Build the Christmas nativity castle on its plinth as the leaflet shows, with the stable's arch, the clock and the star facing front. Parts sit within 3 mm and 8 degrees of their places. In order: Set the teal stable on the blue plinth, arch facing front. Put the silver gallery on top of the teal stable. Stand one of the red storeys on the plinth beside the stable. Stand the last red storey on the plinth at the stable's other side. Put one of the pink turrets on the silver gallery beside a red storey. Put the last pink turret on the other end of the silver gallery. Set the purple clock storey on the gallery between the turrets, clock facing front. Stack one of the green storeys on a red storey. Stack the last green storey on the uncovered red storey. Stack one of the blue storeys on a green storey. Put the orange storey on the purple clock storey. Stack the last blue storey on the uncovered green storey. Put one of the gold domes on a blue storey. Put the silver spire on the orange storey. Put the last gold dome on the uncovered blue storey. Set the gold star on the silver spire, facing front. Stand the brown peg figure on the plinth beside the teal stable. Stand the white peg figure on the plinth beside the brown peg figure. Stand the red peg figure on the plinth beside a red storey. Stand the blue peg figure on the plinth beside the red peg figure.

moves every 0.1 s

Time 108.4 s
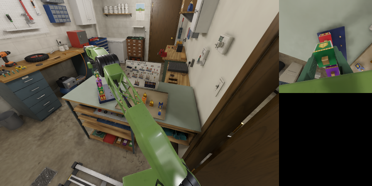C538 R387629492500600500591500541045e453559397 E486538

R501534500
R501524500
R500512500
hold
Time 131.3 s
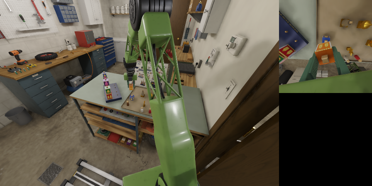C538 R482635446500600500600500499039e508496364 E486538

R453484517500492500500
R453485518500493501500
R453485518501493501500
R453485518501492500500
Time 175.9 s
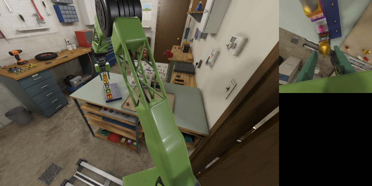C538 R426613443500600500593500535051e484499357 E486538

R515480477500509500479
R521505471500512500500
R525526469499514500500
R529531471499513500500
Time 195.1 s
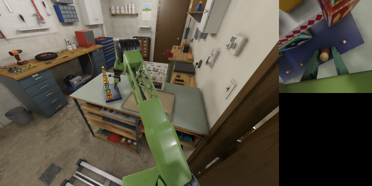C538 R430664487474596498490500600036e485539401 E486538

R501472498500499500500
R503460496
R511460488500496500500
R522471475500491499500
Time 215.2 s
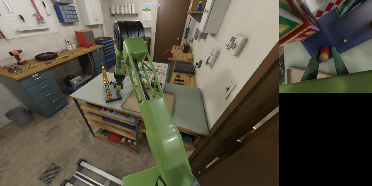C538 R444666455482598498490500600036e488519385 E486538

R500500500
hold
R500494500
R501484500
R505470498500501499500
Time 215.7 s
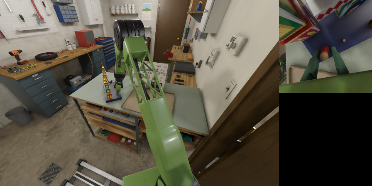C538 R444663455482598498490500600036e489517383 E486538

R510459495500504498500
R519456490500508497500
R531461485500511495500
R539472482500514493500
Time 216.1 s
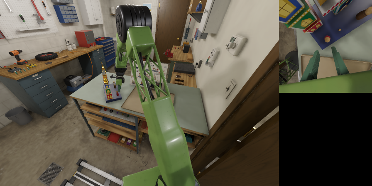C538 R453646451486599500501500600036e496505373 E486538

R543484479499516492500
R544494478498517492500
R545501477498517492500
R545504476498517493500
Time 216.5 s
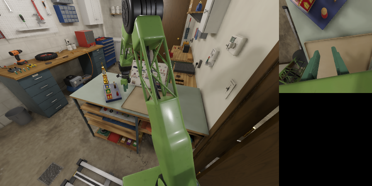C538 R471642441497600501526500597036e504497365 E486538

R544505477497517493500
R544505477496517492500
R544505476496517492500
R544504476496517493500
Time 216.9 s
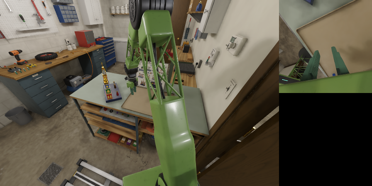C538 R490644431507600496549500587036e510493362 E486538

R544505476496517494500
R544505475495517494500
R544504475495517494500
R543504476494517494500
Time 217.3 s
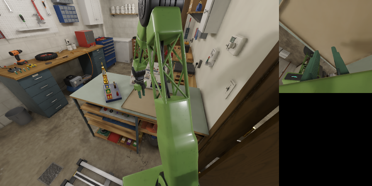C538 R510645421513598487570500571036e518491361 E486538

R542504475494517495500
R542504475494517495500
R542503474493517495500
R541504476493517496500
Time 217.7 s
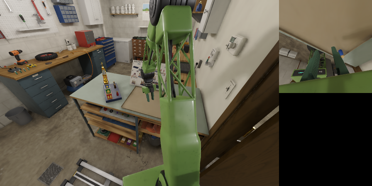C538 R528647410515595474586500551036e528491362 E486538

R541504475493516497500
R541503475493516497500
R540503475492517497500
R539505476493517498500
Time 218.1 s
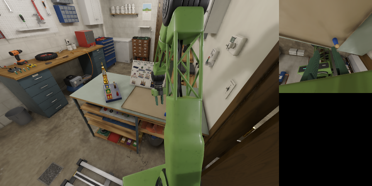C538 R546649399511591461596500528036e540492364 E486538

R538508477493516498500
R529512482494512499500
R514518491497506499500
R504516497
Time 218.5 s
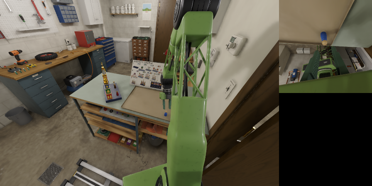C538 R558654392504588453599500510036e550495369 E486538

hold
hold
hold
hold
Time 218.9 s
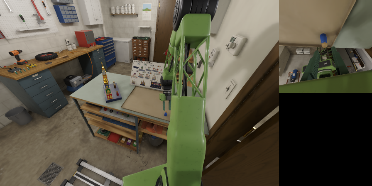C538 R558656391505588453599500510036e550496371 E486538

hold
R500508500
R500515500
R500519501
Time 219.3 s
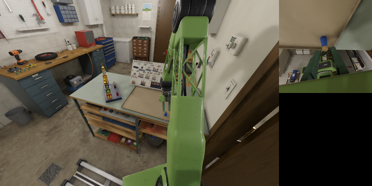C538 R558659391505588453599500510036e550498373 E486538

R500519500
R500521500
R500521500
R500517500
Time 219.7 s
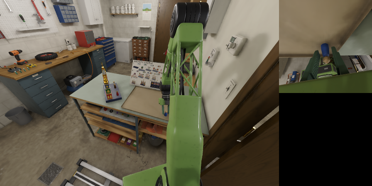C538 R558669391505588453599500510036e551504381 E486538

R501514500
R501508500
hold
hold
R500500500500500500464
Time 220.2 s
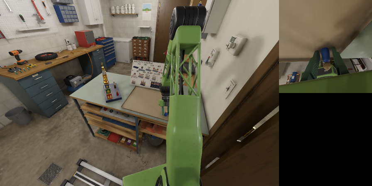C538 R558672391505588453599500510036e552507384 E486538

hold
hold
hold
R500499500
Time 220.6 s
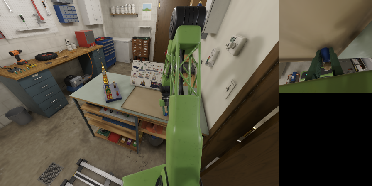C538 R558672391505588453599500510023e552507384 E486538

R500492500
R500483500
R500477500
R500477500
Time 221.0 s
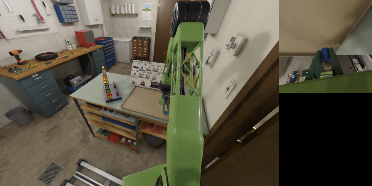C538 R558665391505588453599500510023e551502379 E486538

R500485500
hold
hold
hold
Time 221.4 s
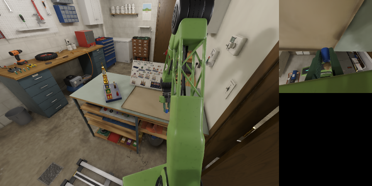C538 R558662391505588453599500510023e551500376 E486538

R491499507500503500500
R482498516500506500500
R472496526499509500500
R465495533500511501500
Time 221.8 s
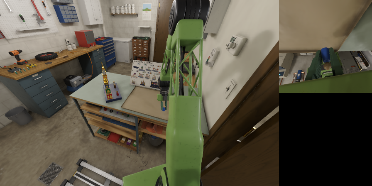C538 R551661398502588452600500502023e547501378 E486538

R459495536500513501500
R458495536500513500500
R458495536500513500500
R457495536500513501500
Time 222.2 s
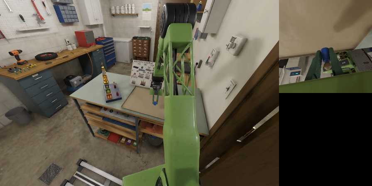C538 R533658413493588452599499484023e539505382 E486538

R456495535501513501500
R455496534501513500500
R454495532500513500500
R454495532500513501500
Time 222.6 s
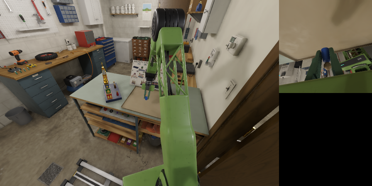C538 R514656428484588455594499465023e531509386 E486538

R453495531500513501500
R453496529501512501500
R452496528501512500500
R451495527500512500500
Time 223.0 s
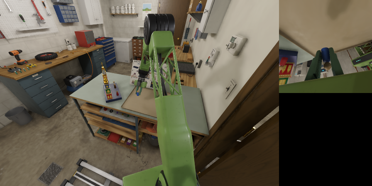C538 R493654441476588459586499449023e521513390 E486538

R450496526500511501500
R450497526500511501500
R450496524501511500500
R449496523501511500500
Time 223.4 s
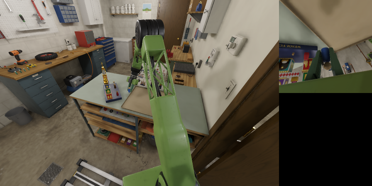C538 R474652450470588462578499437023e511518392 E486538

R449496523500511501500
R450496524500511501500
R450497524501510500500
R452500522501510500500
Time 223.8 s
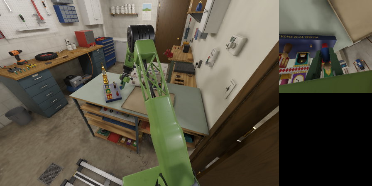C538 R452650460465588467567499426023e501524395 E486538

R461511518500508501500
R474522512500506501500
R486525507
R495521502
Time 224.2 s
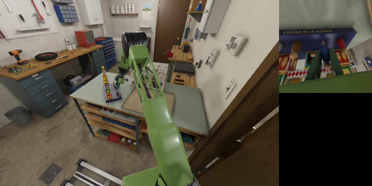C538 R437657467461588471559499419023e494531399 E486538

R500512501501501500500
hold
hold
hold
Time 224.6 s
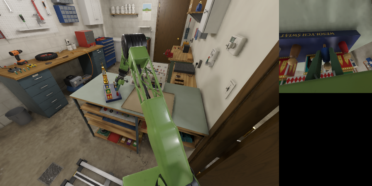C538 R437660467461588472559500419023e493533400 E486538

hold
hold
R500504500
R500507500
R500508500
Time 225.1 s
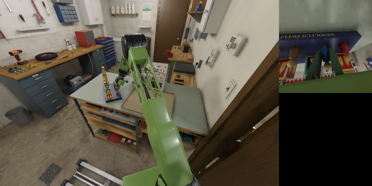C538 R437662467461588472559500419023e493533400 E486538

R500507500
R500508500
R500508500
R500505500
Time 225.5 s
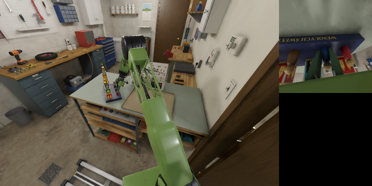C538 R437665467461588472559500419023e493535402 E486538

hold
hold
R500501500500500500513
hold
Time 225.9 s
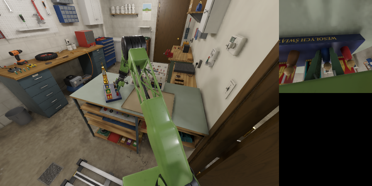C538 R437665467461588472559500419029e493535402 E486538

hold
hold
R501496499
R501487500
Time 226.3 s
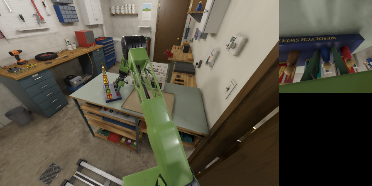C538 R437664467461588472559500419036e493535401 E486538

R504475501
R508466503
R515461506
R521460508
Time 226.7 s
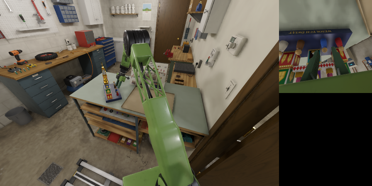C538 R442649469461588472559500419036e497528398 E486538

R525462509
R525464510
R521470508500500500534
R515479506
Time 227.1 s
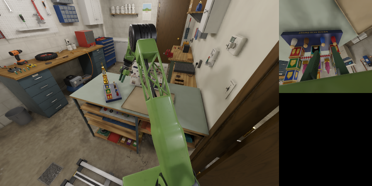C538 R452635473461588472558501419039e504522394 E486538

R509488503
R504496502
hold
hold
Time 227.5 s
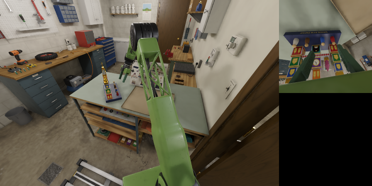C538 R454633473461588472558500419070e506521394 E486538

hold
hold
hold
hold
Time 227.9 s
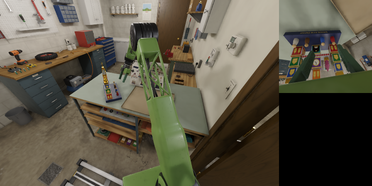C538 R454633473461588472559500419070e506521394 E486538

hold
hold
hold
hold
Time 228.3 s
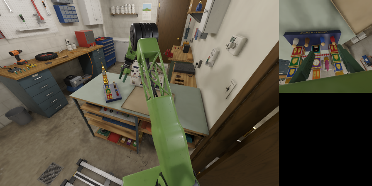C538 R454633473461588472559500419070e506521394 E486538

done
